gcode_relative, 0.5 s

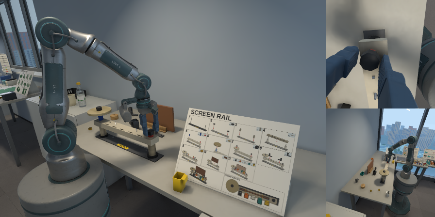R 382 -108 142, 0 0 -100, -99 12 0, 40. Base. Camera -81 -910 588, 55 77 -34, 80 -60 -7

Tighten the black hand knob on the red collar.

G91 G1 X7.8 Y-13.0 Z0.2 A0.1 B0.0 C49.8 S21.4
